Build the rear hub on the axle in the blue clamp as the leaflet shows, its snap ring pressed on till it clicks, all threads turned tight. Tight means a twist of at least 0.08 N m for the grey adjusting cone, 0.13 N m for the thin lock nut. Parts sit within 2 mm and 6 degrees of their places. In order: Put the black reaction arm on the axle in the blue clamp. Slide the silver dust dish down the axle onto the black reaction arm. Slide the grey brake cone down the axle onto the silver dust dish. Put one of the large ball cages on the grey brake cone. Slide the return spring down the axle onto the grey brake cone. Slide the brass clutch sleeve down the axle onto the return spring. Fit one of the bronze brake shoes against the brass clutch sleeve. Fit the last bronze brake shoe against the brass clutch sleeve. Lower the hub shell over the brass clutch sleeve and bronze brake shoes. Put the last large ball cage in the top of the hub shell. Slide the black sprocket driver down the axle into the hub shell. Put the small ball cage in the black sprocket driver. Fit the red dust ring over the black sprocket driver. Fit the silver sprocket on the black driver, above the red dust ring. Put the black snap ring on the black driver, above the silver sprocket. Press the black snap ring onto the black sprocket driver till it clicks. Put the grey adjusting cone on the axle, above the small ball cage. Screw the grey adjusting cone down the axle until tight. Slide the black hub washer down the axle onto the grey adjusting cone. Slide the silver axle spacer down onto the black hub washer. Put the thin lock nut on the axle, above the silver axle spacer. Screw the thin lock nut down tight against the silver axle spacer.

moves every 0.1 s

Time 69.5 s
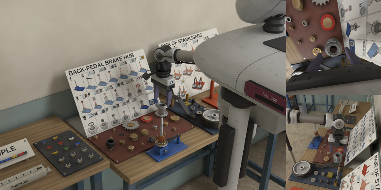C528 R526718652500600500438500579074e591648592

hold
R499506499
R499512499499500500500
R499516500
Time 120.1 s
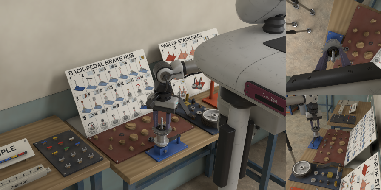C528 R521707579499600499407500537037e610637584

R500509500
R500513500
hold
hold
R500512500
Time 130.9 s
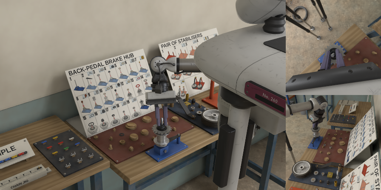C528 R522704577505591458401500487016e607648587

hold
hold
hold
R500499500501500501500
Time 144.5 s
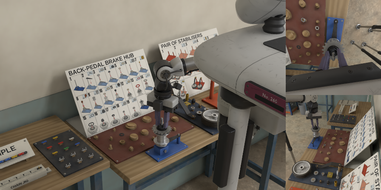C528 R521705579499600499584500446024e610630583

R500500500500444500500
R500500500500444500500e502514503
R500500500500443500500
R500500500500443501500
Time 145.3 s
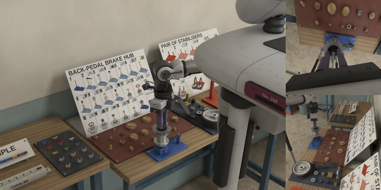C528 R521705579499600499542501591024e611639584

R500500500500444500500
R500500500500443500500
R500500500500443501500
R500500500500444501500
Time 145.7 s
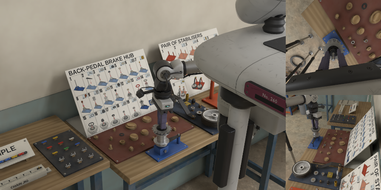C528 R521705579500600500472500596024e611642585

R500500499500444500500e500512502
R500500500500444500500
R500500500500444500500
R500501500500444500500
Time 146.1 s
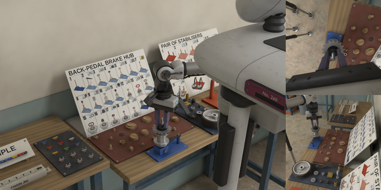C528 R521705579499600499412499547024e611645585

R500500500500444500500
R500500500500444500500
R500500500500443500500
R500500500500443500500
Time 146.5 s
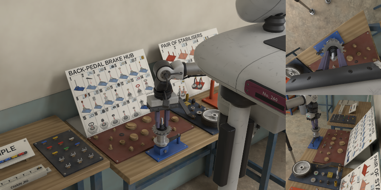C528 R521705579499600500409499459024e611647585

R500500500500447500500e501507500
R500500500500466500500
hold
hold
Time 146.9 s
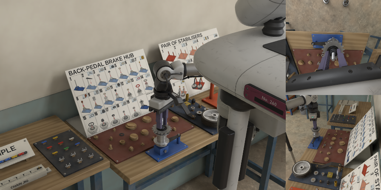C528 R521705579500600500440499420024e611649585

R500500500500500500486
hold
hold
hold
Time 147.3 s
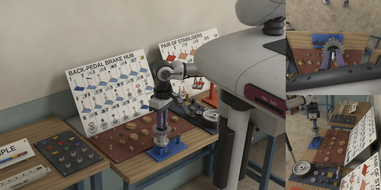C528 R522705579500600500440500420017e611649585

R500500499500504500500
R500500499500523500500
R500500499500543500500
R500500499500554500500e501496500
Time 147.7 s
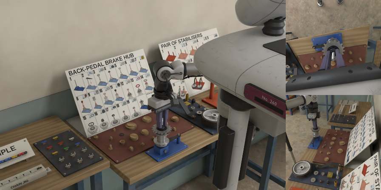C528 R522705579500600500418500442016e611648585

R500500499500556500500
R500500499500556500500
R500500499500556500500
R500500499500556500500
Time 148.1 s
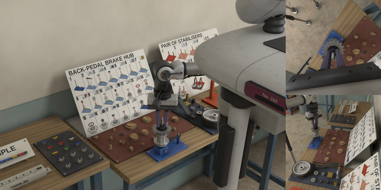C528 R521705579499600500400499508016e611645585

R500500499500557500500
R500500499500557500500e499497500
R500500500500556500500
R500500500500556500500
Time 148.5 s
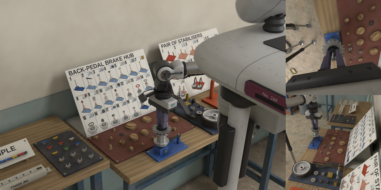C528 R521705579499600500445500583016e611643585

R500500500500557500500
R500500500500557500500
R500500500500556500500
R500500500500556500500
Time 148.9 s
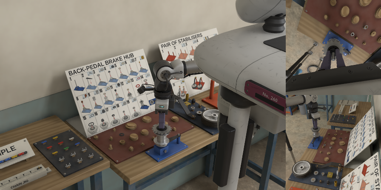C528 R521705579499600500522500598016e611640584

R500500500500556500500
R500500500500556500500
R500500500500556500500
R500500500500556500500
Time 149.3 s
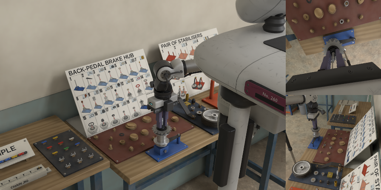C528 R521705579499600500580501560016e611636584

R500500500500556500500
R500500500500557500500
R500500500500557500500e499492498
R500500500500556500500
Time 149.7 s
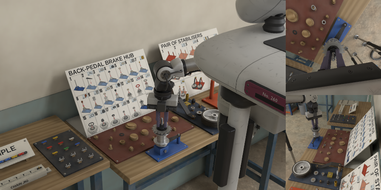C528 R521705579499600500597501474016e610631583

R500500500499556500500
R500500500500556500500
R500500500500553500500
R500500500500534500500
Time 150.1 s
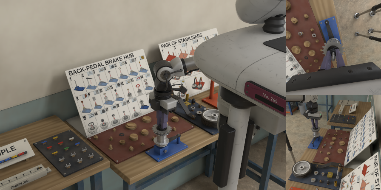C528 R521705579499600500550500413016e609627582

hold
R500500500500502500500
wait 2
R500500500500500500510
R500500500500500500508
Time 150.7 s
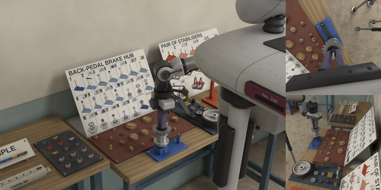C528 R521705579499600500539500408016e609626582

hold
hold
R500500500500496500500
R500500500500478500500
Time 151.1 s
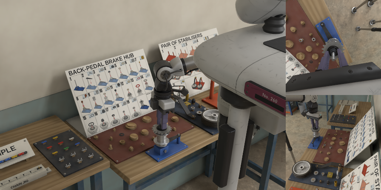C528 R521705579499600500541500409026e609626582

R500500500500457500500e502513503
R500500500500446500500
R500500500500444500500
R500500500500444500500
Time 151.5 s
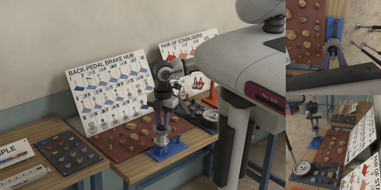C528 R521705579499600500590500455024e610631583

R500500500500444500500
R500500500500444500500
R500500500500444500500
R500500500500444500500e501514503
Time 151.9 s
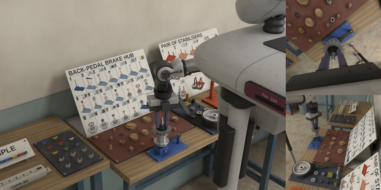C528 R521705579500600500594501533024e610635584

R500500500500443500500
R500500500500443500500
R500501500500444500500
R500500499500444500500
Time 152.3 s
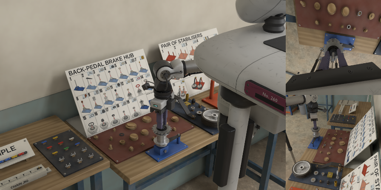C528 R521705579500600500550500587024e611639584

R500500499500444501500
R500500500500444501500
R500500501500444500500
R500500500500443500500e499509501
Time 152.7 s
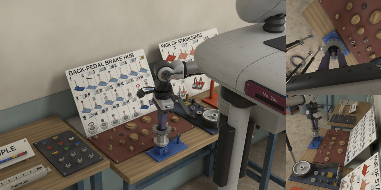C528 R522705579499600500463500593024e611642585

R500500500500443500500
R500500500500444500500
R500500500500444500500
R500500500500444500500
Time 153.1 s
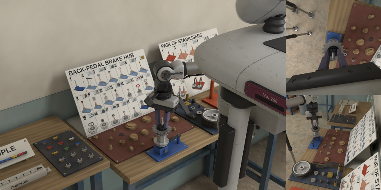C528 R521705579499600500407499537024e611645585

R500500500500444500500
R500500500500444500500e499509501
R499500500500444500500
R500500500500444500500
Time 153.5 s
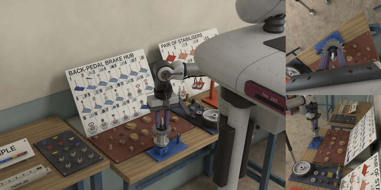C528 R521705579499600500409499459024e611648585

R500500500500447500500
R500500500500466500500
R500500500500486500500
hold
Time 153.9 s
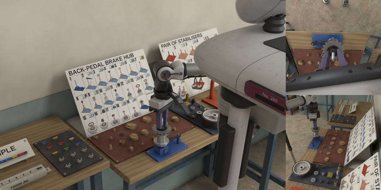C528 R521705579499600500440499420024e611649585

R500500500500500500486
hold
hold
hold
hold
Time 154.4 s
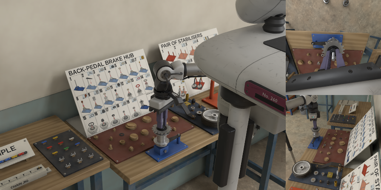C528 R521705579499600500440499420017e611649585

hold
R500500499500504500500
R500500499500523500500
R500500499500543500500
